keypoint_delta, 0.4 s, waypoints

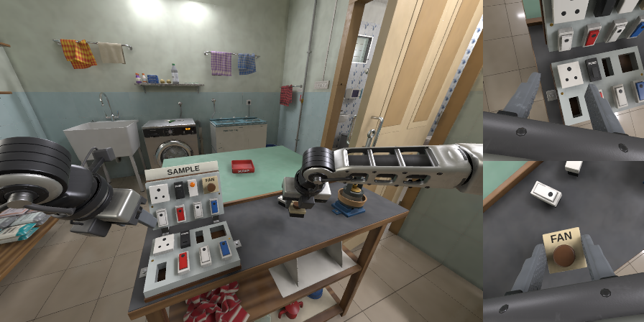R 173 320 411, 6 87 50, 99 0 -12, 46. L -229 258 272, 4 85 53, 100 0 -8, 59. Base. Camera 408, 0 39 92, 100 0 0

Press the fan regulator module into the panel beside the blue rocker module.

R375477467477500483457501515 L500500500 B500500500
